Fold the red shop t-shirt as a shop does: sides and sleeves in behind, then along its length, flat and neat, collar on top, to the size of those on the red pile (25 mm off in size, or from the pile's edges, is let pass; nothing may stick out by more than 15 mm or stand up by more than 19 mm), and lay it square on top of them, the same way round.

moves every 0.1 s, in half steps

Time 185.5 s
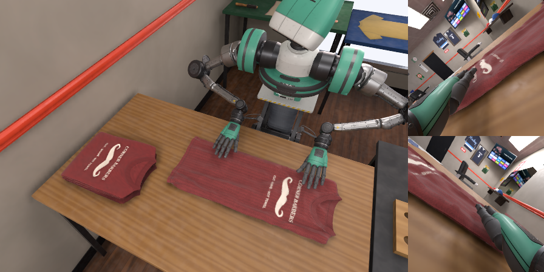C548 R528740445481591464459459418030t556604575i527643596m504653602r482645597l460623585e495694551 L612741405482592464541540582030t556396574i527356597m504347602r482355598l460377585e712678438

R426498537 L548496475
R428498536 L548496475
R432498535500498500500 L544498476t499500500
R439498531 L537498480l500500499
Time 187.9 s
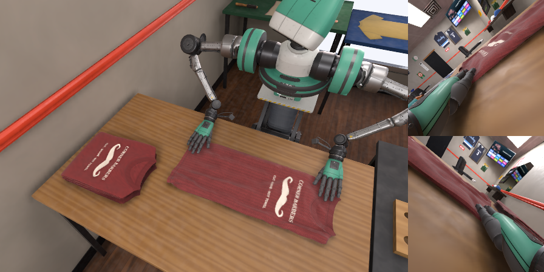C548 R499751460481591463460459418030t556604574i527644596m504654601r482645597l460623585e488666558 L628752398482591464541541582031t555396574i527355595m504345600r482354596l460378585e716668441

R501510502 L501514502i500502502
R500510500 L501514502i500503503m501502503l500500501
R500512500i500498502 L503514501t501501501m501503503r501502503
R501512502m500498502r500498502 L503516501i500504504m501504504r501503503
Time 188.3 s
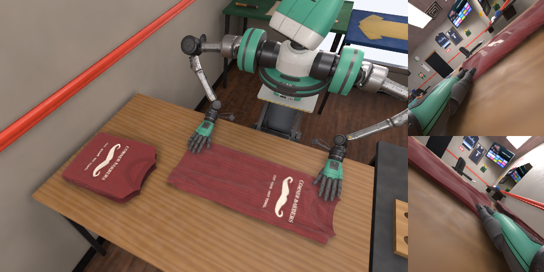C548 R499752460481590462460457419031t555604574i527645595m504655600r482646596l460623585e489667558 L628752398481591462541542581031t555395573i527355594m504345600r482353595l460377585e715669441

R499514503m500497503 Lt501501502i500504505r501504504
R499514503i500497503r501498503 L502518503i499504505m500504505
Lt501502503m500504505r500504504
R499512503506500498500t500499502m501496504r501497504 Li499505506m500505505r500504505
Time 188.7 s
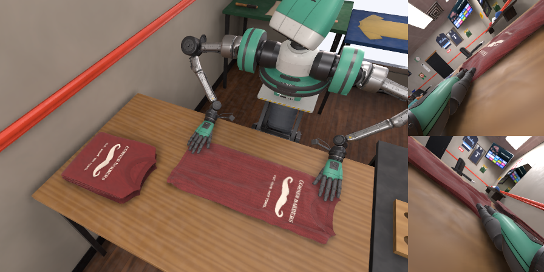C548 R499752460481590461460457419030t555605573i527645595m504655600r482647595l460623585e489668558 L628753398481590462540543581031t555395573i527355595m504345600r482354595l460377585e715669441

Ri499496504m501496505r500496504 Lm500505505
Rt500498503i499496505r500496505 Lt502503503i500505506m501505505r500504505
Rt501498503m500496506 Li500506506m501505506
Rt500498503r500496505 Lt502502503r500505505
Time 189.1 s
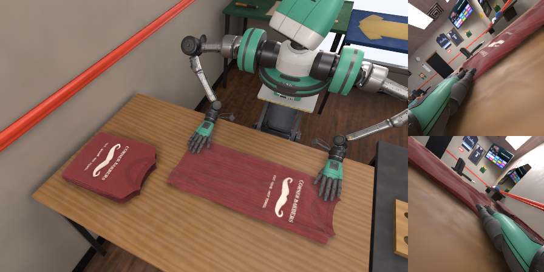C548 R499752460481590461460456419030t555604574i527644596m504655601r482646596l460623585e489668558 L628752397480590461540543581030t555396574i527356596m504346601r482354596l460377585e715669441

R498502501i499496505m500495505 L501508502i499506506m500505506
R497490499t501498502r500496505 L500496500r500505505
R496474493 L498482494
R495462489r500497502 L496468491i500504505
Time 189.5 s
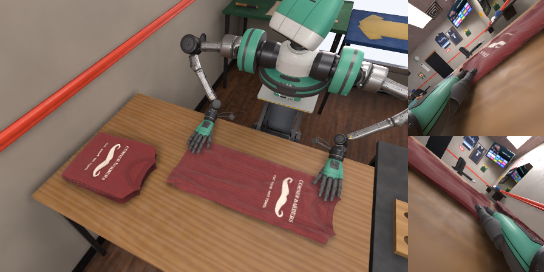C548 R499749459481591463460458419028t556603576i526641600m504651605r482643601l460623585e488665558 L628750397482591463541541581029t557398576i526359599m504349605r482358600l460377586e716667441

R493452483504502499500t500501499i500500499m500501499r500501498 L496458486504502495500t499499499r500500501
R494450480506502498500i501502497m500503497r500504496 L496454483i500498498m500498497r500497497
R495450470508500497500i501503497r500504495 L495452474505500497500t499498498i500496496m500496496r500497497
R495452460510500493500t499501499m500502498r500503496 L495452467509500496500i500496495r500498497
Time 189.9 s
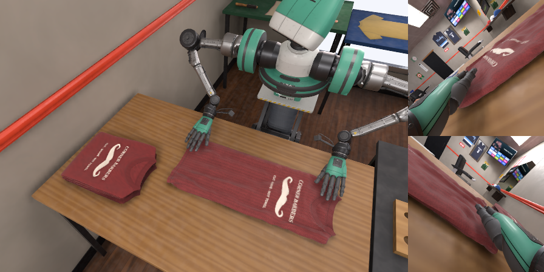C548 R498739455482593467459462417029t556603575i527643598m504653603r482644599l460623585e488659558 L627741394484592465542538582028t556397575i526359600m504348604r482357599l460377586e716661441

R497450452512500492500i500501499 L493452461513500494500m500498498
R500450450514500493500 L496452457513500491500t501500500r500499499
R504450452516502492500 L497452459516500492500t501500500
R507450457516502492500 L498452461516500492500
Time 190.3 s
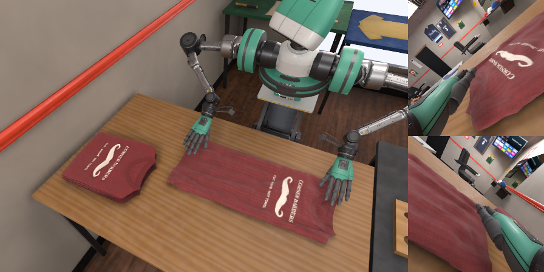C548 R498729445487596476457473414030t555604574i527644597m504654602r482645598l460623585e487666555 L626731385489596475544528585030t557396574i526357597m504347602r482355597l460377586e717656441

R512448463515502490500 L500450467516500492500t498500500
R515450468513504491500 L498448472516500492500t499500500
R519452471513508491500 L497448478514500493500
R523454473513510491500 L497452481514500493500
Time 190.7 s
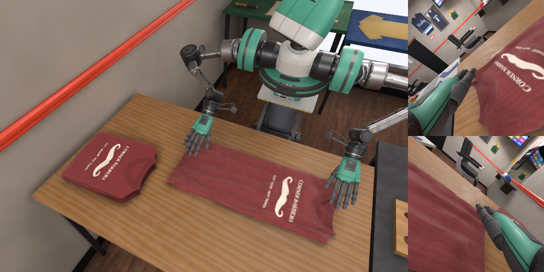C548 R502719439493599487452485413030t555604574i527644597m504654602r482645598l460623585e487678547 L626720380494599486545516588030t555396574i526357597m504346602r482355597l460377586e716655440

R524458475512512492500 L499454484514500493500
R526462478512512492500 L500456486514500493500
R524466482510512493500 L501460490513500494500
R522470486508510494500 L500466493511500495500
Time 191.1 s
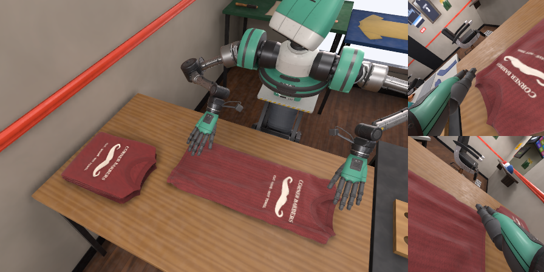C548 R507710435498600495445495417030t555604574i527644597m504654602r482645598l460623585e488687533 L626711377499600496546504589030t556396574i526357597m504346602r482355597l460377586e715659438

R515480490505506497500 L499478496
hold
L500498500500500500500
hold
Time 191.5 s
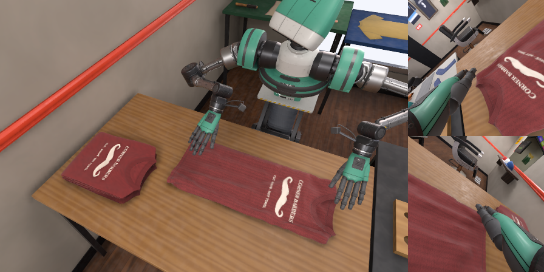C548 R509708433499600498442498418030t555604574i527644597m504654602r482645598l460623585e488689528 L626708377500600498546501589030t556396574i526357597m504346602r482355597l460377586e714660437

hold
Lt507505502i500503504m500501501
Lt522527517i498509510m500510509r501504504
Lt517556535i496523520m500524517r502512512l503504505
Lt487581545i495531522m500536519r504528520l507511511
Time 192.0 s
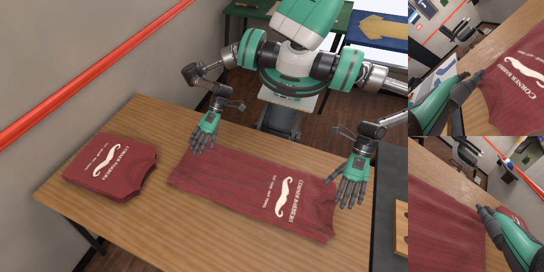C548 R509708433499600498442498418030t555604574i527644597m504654602r482645598l460623585e488689528 L626708376500600498546501589045t576422592i524367608m504358612r483360602l461378587e714660437

Lt442588532i497523515m500533513l509513512
Lt448559515i498516508r503524511l508513511
Lt463531500m500510502l505509507
Lt488512497i500503501l502504503
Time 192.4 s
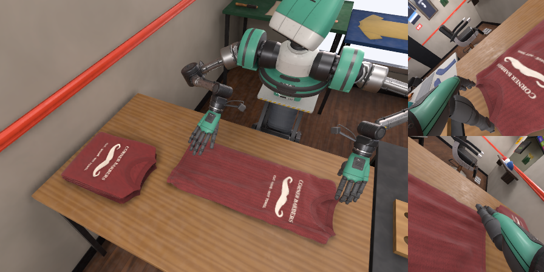C548 R509708433499600498442498418030t555604574i527644597m504654602r482645598l460623585e488689528 L626708376500600498546501589096t521507625i521394624m504391625r487391621l471394601e714660437

Lt494505498
Rt507495503i499497504m500499502 Ll501500500
Rt522473517i498488512m500490509r501496504l501499501
Rt518443535i496473522m500474518r502487512l503496505 Lt499501500
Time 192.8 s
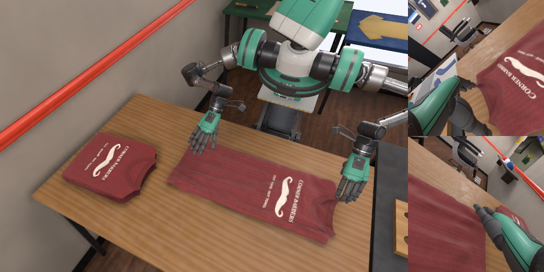C548 R509708433499600498442498418033t565597579i526639602m504651605r483644599l460622586e488689528 L626708376500600498546501589096t516512623i521397625m504393625r487393621l472397603e714660437

Rt488419545i496472520m500462519r504473520l507489511
Rt442411532i497481512m500466512r504472517l509487512
Rt447443515i498486506m499479505r502483509l508487511
Rt463468499r501488504l505491507
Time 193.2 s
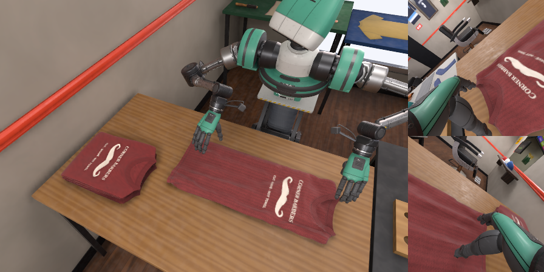C548 R509708433499600498443498418095t529500626i522610622m504609625r487614619l470609599e488689528 L626708376500600498546501589096t515513623i521397625m504393625r487393621l472397603e714660437

Rl502495503
Rt494494498
Rl501500500
hold
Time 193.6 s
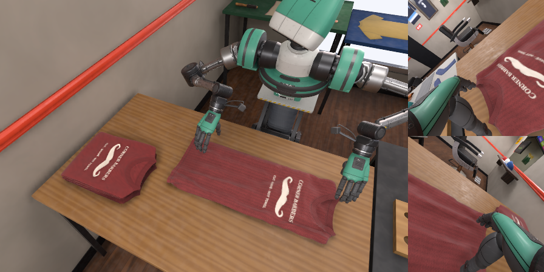C548 R509708433499600498442498418096t515488623i521606624m504606625r487607621l472602604e488689528 L626708376500600498546501589096t515512623i521397625m504393625r487393621l472397603e714660437

hold
hold
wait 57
R509500503500504500500t500511502i500489502m500495500r500494500l500496502 L487502492498504501500t500495501i500504500m500505500r500506500l500504502
R518500505500510500500m500489500r500488500l500491504 L472504483497510502500t500490501i500509500m500511500r500511500l500509504
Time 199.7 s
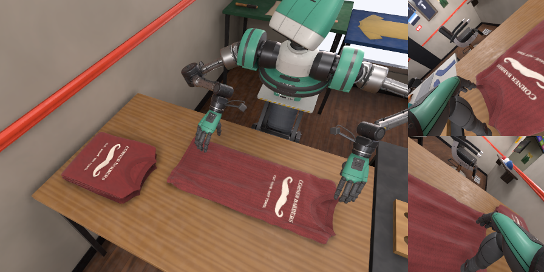C548 R510708434499600498441498419092t515494624i521599625m504603625r487603621l472599605e489689528 L624709375499600498547502588096t515509624i521401626m505397625r488397621l472400605e713662436

R525500505500514500500i500491501m500488500r500487500l500491504 L461504478494514502500t500488501i500509500m500512500r500512500l500510505
R529500505498514501500t500505500i500495500m500489500r500494500 L458504477494516502500t500494500i500506499m499511500r500506500l500504502
R530500506498516501500i500495500m500495500r500495500 L453506476494520502500t500494500i500501499m499505500r500506500l500501500
R533500507498518501500t500504500m500497500 L450506475492520503500m500501500
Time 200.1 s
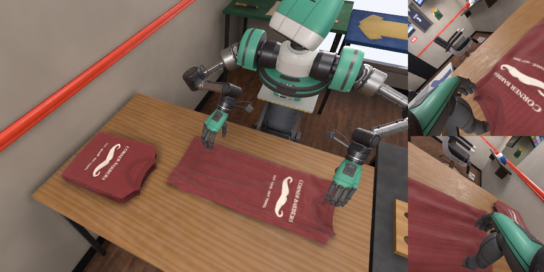C548 R516708435498600497432496427075t515501625i521591625m504591625r487592621l473590609e490692523 L615710370498600494558506581076t515499624i521408625m504408625r488408621l472408608e707672431

R535500506500518500500 L447506475492522503500t500486501i500505500m500502500
R537502505500518500500t500509500i500495500m500496500 L445508474491522501500t500497500i500501500m500501500
R538502503497520499500t500501500i500499500m500499500e517514460 L440508475491524501500t500502500i500501500
R540504502497522499500i500501500m500501500e503490457 L438508479491524501500
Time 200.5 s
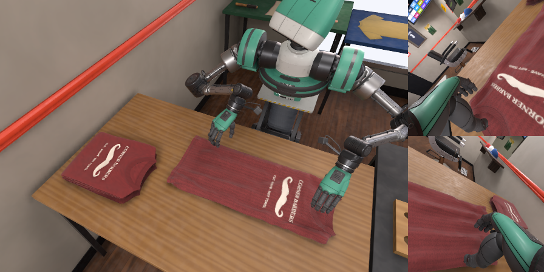C548 R523709436498600495422495437067t515506625i521588625m504589625r487591621l473590609e494696516 L603712364496599489571511570070t515495625i521410625m504409625r488409621l472408608e698681425

R542502501497522499500e480442451 L436508480491526501500t500503500
R540502500499522498500e469404446 L436510483491528501500
R538504499499522498500e476392442 L435510485491528501500
R538504499499524498500e491398439 L435510488491528501500
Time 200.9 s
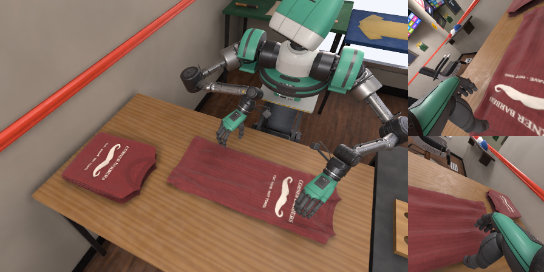C548 R532710436497600494413495451071t515504625i521590625m504590625r487591621l473590609e489680504 L589714360493598484583515553072t515496625i521410625m504409625r488409621l472408608e687686420

R538506496499524498500e506412436 L435512493493528500500
R539504493499524498500e517424436 L436510497492528498500
R538506492499524498500e526438437 L436512504492528498500
R535506491497524499500e531448441 L436510509492530498500
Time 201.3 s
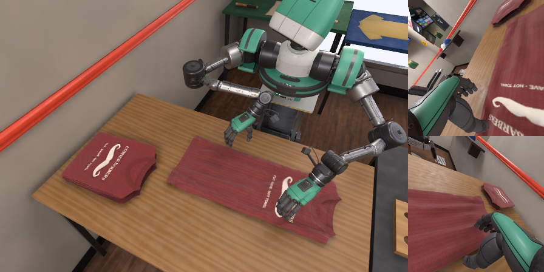C548 R539711435497600493406495468071t515504625i521590625m504590625r487591621l473590609e492664491 L575716360491598480593516534072t515496625i521410625m504409625r488409621l472408608e676689416

R533508488497524499500e534460446 L439510514492530498500
R534510487499524498500e538470449 L440512518492528498500
R534510487499524498500e538478453 L442510521493528497500
R533512488497522499500e536486457 L443514523493528497500
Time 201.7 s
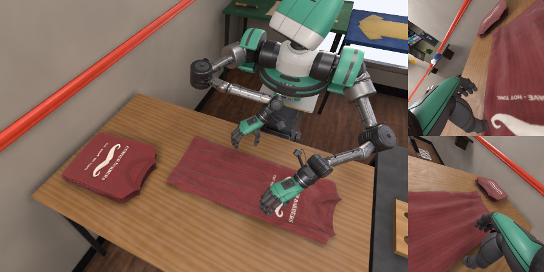C548 R546714432495600492401494485071t515504625i521590625m504590625r487591621l473590609e500657480 L563719363489597477598515513072t515496625i521410625m504409625r488409621l472408608e666690414

R530516487496522498500e535492462 L443512523493528497500
R530518487498522497500e533496466 L443514523492526496500
R529514486498520497500e537492469 L445508522492524496500
R527516487497520499500e538488470 L449512524492524496500
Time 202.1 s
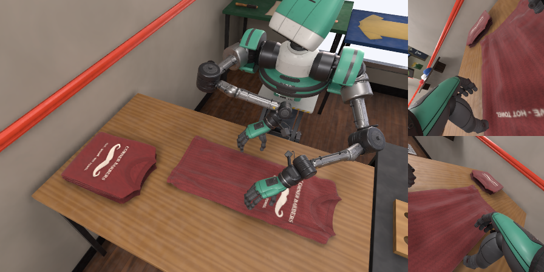C548 R552717429496600491400496500071t515504625i521590625m504590625r487591621l473590609e507655473 L551721368488596474599511494072t515496625i521410625m504409625r488409621l472408608e656691412

R524516486497518499500e537484473 L451510523492524496500
R523516487499516498500e534484475 L452512522494522494500
R520516487499516498500e527490480 L456512520495520496500
R518514488498516497500e527494482 L460510519495518496500
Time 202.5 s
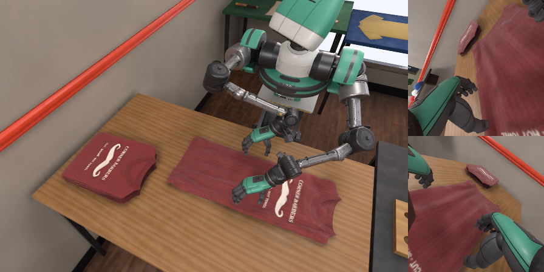C548 R557721426495599491401496513071t515504625i521590625m504590625r487591621l473590609e515653467 L541724372487595472597507478072t515496625i521410625m504409625r488409621l472408608e646690412

R516512487497514499500e524494486 L465506516495516496500
R513510491497510499500e521496488 L469504515495514496500
R508506494499506498500e510500493 L481502510
Re503498498
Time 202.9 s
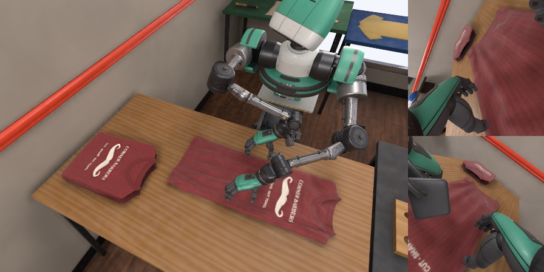C548 R559723424495599490402497520071t515504625i521590625m504590625r487591621l473590609e519652465 L536725374487595470595504470072t515496625i521410625m504409625r488409621l472408608e639689413

hold
hold
R501508502 L504506502
R500518500 L502514503
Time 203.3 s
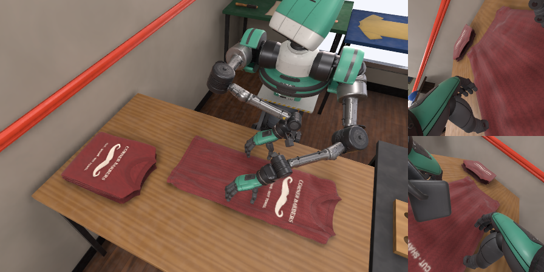C548 R559724424495599490402498520071t515504625i521590625m504590625r487591621l473590609e519652465 L536726374487595471595504470072t515496625i521410625m504409625r488409621l472408608e640689413

R499524498 L501520502
R499526498498498501500 L501520502
R499524498 L501518502
R500520500 L501514502500502500500
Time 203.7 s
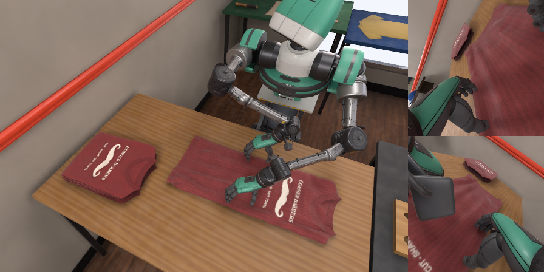C548 R559729424495599489402497519071t515504625i521590625m504590625r487591621l473590609e520655464 L536730375487595471595504470072t515496625i521410625m504409625r488409621l472408608e640691414

R500510500 L501508502
hold
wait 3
R500500500 L500500500
R500502500 L500502500
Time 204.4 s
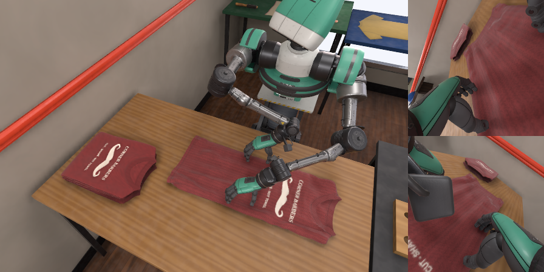C548 R559730424495599489402497519071t515504625i521590625m504590625r487591621l473590609e520655464 L536731375486595471595504469072t515496625i521410625m504409625r488409621l472408608e640691414

R500506500 L500506500
R500508500 L500508500
R501508502 L500508500
R501506502 L500508500
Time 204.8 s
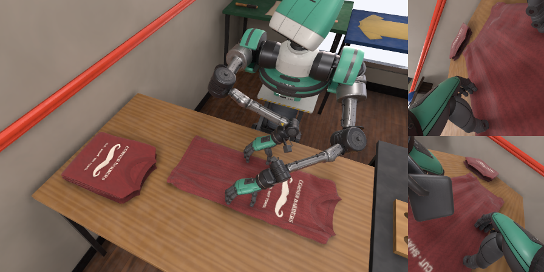C548 R559731424495599489402497519071t515504625i521590625m504590625r487591621l473590609e520656464 L536733375486595471595504469072t515496625i521410625m504409625r488409621l472408608e640692415

R501506502 L501508502
R500506500 L501508502
R500506500 L500508500
R500506500 L500508500
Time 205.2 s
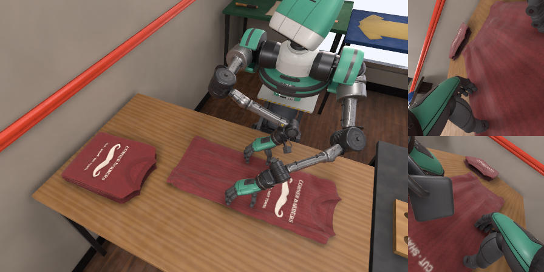C548 R559733424495599489402497519071t515504625i521590625m504590625r487591621l473590609e520657464 L536734375486595471595504469072t515497624i521410625m504409625r488409621l472408608e640693415

R500508500 L500510500
R500508500 L500510500
R500506500 Lt501499500
R500506500t499500500m500499500 Li501499500
L502510499
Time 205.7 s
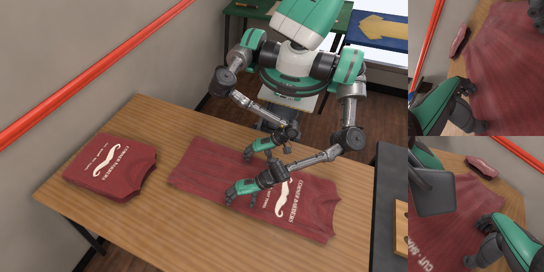C548 R559734424495599489402497519071t516504625i521590625m504591625r487591621l473590609e521658464 L536734375487595470595504470072t514497624i521410625m504409625r488409621l472408608e640693415

R500506500
Rm500499501 L500510500t502499500
hold
Rt498500499
Ri500499500m500498500r500498500l500501500 Lt502497500i501501500m500502500r500502500l500501501
Rt499505500i500497500r500494500l500497500 Lt501495500i500502500m500501500r500506500l500505501
Rt500513500i500493500m500495500r500493500l500496500 Lt501490501i500505501m500502500r500506500l500506501
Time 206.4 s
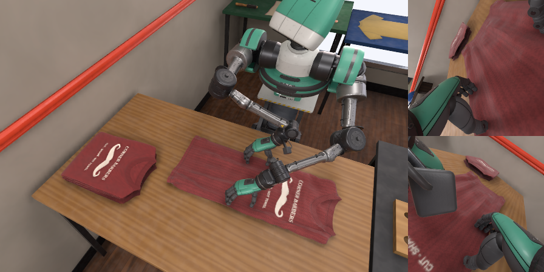C548 R559734424495599489402497519070t515504624i521588625m504590625r487589621l473589609e521658464 L536734375486595470595504470071t514497624i521411625m504411625r488412621l472410609e640693415

Rt500515500i500493500m500494500r500494500l500496500 Lt501488501i500506501m500503500
R499506498t500511500i500495500r500496500l499497500 Li500506500r500502500
Ri500496500m500494500r500494500l500495500 L502512499t502488500i500508500m500503500r500502500l500501500
Ri500497500m500494500r500494500l500496500 Lt503488499i501508500m500504500r500503500l500502500
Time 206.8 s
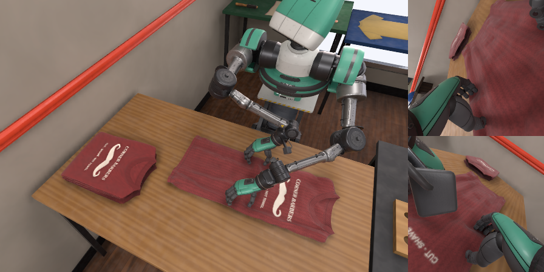C548 R559734424495599489402497519054t516515624i521581625m504586625r487582621l473583609e521658464 L536734375486594470595504469059t513488625i520415626m504414625r488416621l472414609e640693415

Rt500501500i500499500r500497500l500498500 Lt503488499i501508500m500504500r500504500l500504500
Rt499498500i500501500m500497500r500502500l500502500 Lt503492499m500504499r500504500l500504500
R499508498501500502500t499496500i500503500m500499501r500505500l500504500 Lt502498500m500502500r500502500l500502500
Rt499498500i500501500m499497501r500503500l500502500 Lt501503500i500502500m500501500r500499500l500499500
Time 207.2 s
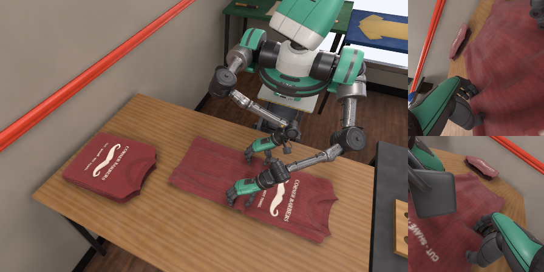C548 R559734424495599489402497519053t515514624i521581625m504584625r487581621l473583609e521658464 L536734375486594470595505469047t514480624i520419626m504418625r488421621l472419609e640693415

R500506500t500498500l500501500 Lt501507501i501501500r500498500l500498500
Rt499500500i500498500r500498500l500499500 Lt501506501i501502500m500502500r500499500l500499500
Rt500502500m500499500r500495500l500495500 Lt502506501r500501500l500501500
R502508499501500502500t500510500i500495500m500498500 Lt502502500
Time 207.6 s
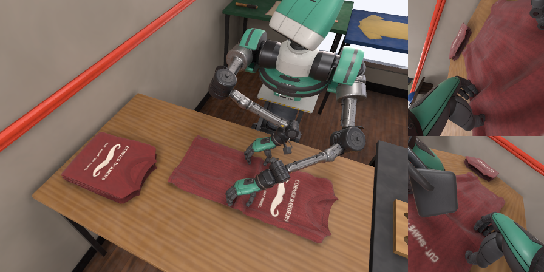C548 R559734424494599489402496519052t516514624i521580625m504583625r487579621l473581609e521658464 L536734375486594470595505469049t513484624i521419625m504420625r488420621l472418609e640693415

Rt501519497i500491499m500495499 Lt502498500r500505500l500505500
Rt502529494i500486498m500491499r500498500l500498500 Lt502491499i500505500m500502500
R497506499t502527492i500486497m500489498r500496500l500496500 Lt503482497i500510499m500504499
Rt500514496i500491498m500490499r500493500l500494500 Lt504472493i500517498m500507499r500502500
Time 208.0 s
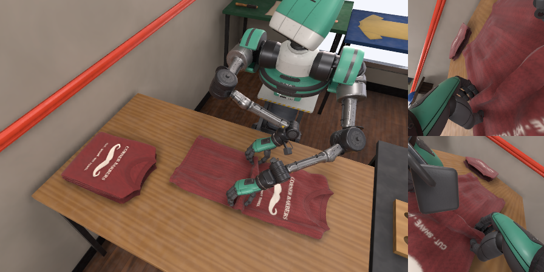C548 R559734424493599489402495519013t517542619i521566623m504574624r488574621l472576609e521658463 L536734375486594470595505469034t514472623i520423625m504423625r488424621l472422609e640693415

R499506498t499500501i500497500m500493500r500493500l500493500 Lt504473492i500518497m500509499r500503500l500503500
R502506499t499495503m500496501r500494500l500494500 L502510499502500499500t502485496m500508499r500506500l500506500
R502506499501500502500t499493503i500500501m500498501r500497500l500497500 L503510498t500498501m500506500r500507500l500507500
Rt499490503i500503501m500499501r500501500l500501500 Lt499505503i501505500r500507500l500506500
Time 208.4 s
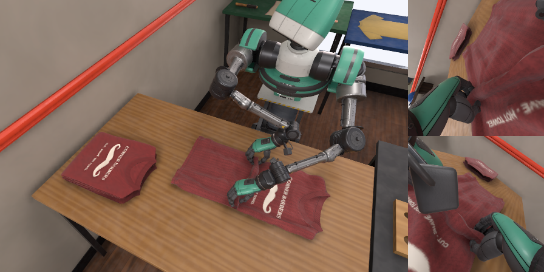C548 R559734424492599490402494519016t516537622i521565624m504570624r488568621l472570609e522658463 L536734375485595471595506469008t516456619i520433624m504432624r488431621l472429609e640693415

Rt499487503i500505501m500500501r500503500l500503500 L503512498t499507503i501503500m500501500r500503500
R502508499i500503501m500498502r500501500l500501500 L503512498500500500500t499512504i501501501m500500501l501500500
Rt499490502 Lt499515504i500499501m500499501r500498500l500498500
Rt499493502i500499500m500500501l500498500 Li500500501m500501501r500499500l500499500
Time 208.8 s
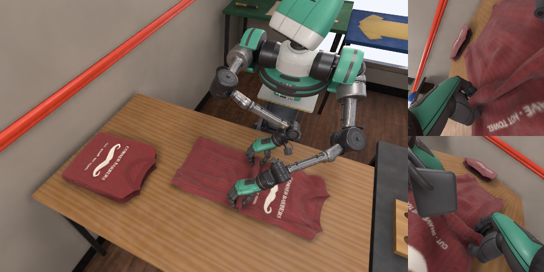C548 R559734424492599490402494519025t516529623i521569625m504570625r488569621l472571609e522658463 L536734375484594471595507469021t515468623i520433625m504432625r488432621l472430609e640693415

R502508499502500499500t499498501r500496500l500496500 L503514498t500509502
Rt500507499i500495499m500498499r500495500l500495500 Lt501505501r500501500l500502500
Rt501516495i500490497m500495498 L503514498t501500500r500505500l500505500
Rt502526490i500485496m500492498r500497500 L503514498502500499500t502493498i501503499m500502499r500506500l500506500
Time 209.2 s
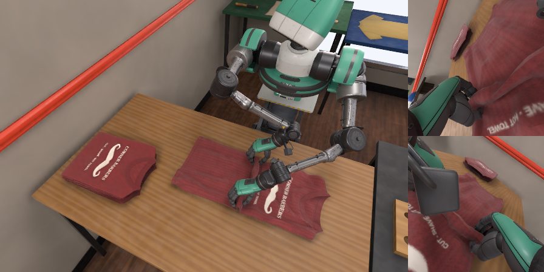C548 R559734424492599490402494519011t517539621i521562624m504567624r488565621l472566609e522658463 L536734375484594471595507469021t514469623i520433625m504433625r488435622l472433609e640693415

Rt502526488i499485495m500491498l500498500 L503512498t502484495i500508498m500504498
Rt502521490m500492498r500498500 Lt503475491i500513496m500507497
R502506499t502521490i499485495m500492498r500498500l500497500 Lt504474488i500516495m500507497
Rt502521489r500497501 Li500515495m500507498r500501500
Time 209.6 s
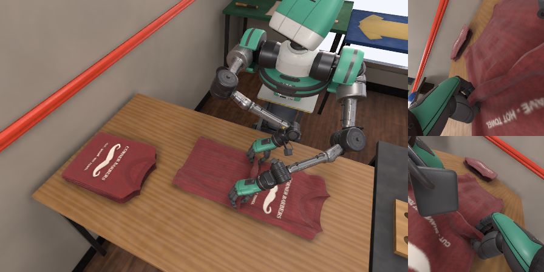C548 R559734424492599490402494519006t517542621i520562624m504564623r488562621l472564609e522658463 L536734375483594471595507469004t516456620i521438624m504437623r488438622l472436609e640694415

Rt502522489i500484495m500492499l501497500 L503512498t503480490i500515495r500502500l500501500
R500508500i500483494m500492498r500497500 Lt503480490m501508498l500502500
Rt502523488m500492498l500498500 Lt503479489i499516495r500503500l500502500
R502508499t502524488i499482494m500492498r500498500l500498500 Lt503478489m500508498l501502500
Rr500498500 Li500516495m500509497
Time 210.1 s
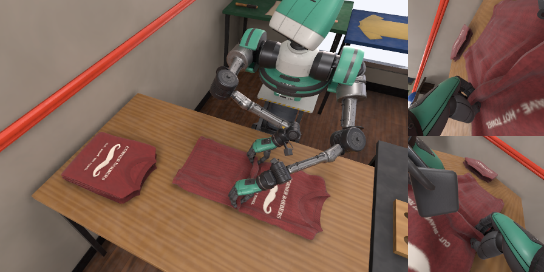C548 R559734424492599490402494519005t517542621i520562625m504562624r487560622l472560609e522658463 L536734375483594471595507469003t515456620i520438624m504438624r487440622l472439609e640694415

Rm501492498 L503514498i500517494r500502500l500502500
Rt503525487i500481493m501491497r500497500l500499500 Lt504477488r500503500
Lm500509497
L503512498
Lt504476488
Li500518494m501509497l500501500
hold
R500506500 Lt504476487m501510496r500502499
Rl500499500 Lt504475487i500519493
Rt503526487i501480493 Ll500501500
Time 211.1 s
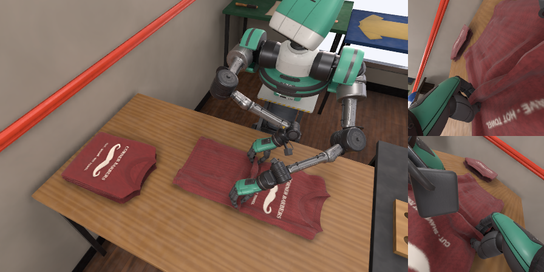C548 R559734424492599491402494519005t517542621i519562625m504561624r487558622l472559609e522658463 L536734375483594471595508469003t515457621i520439625m504439625r487442622l472441609e640694415

R502508499 Lm500510496
Rm500491497 Lr500502500
Rt502527486r500498499
Ri498480492r500497499l500499500
R500506500m500491497
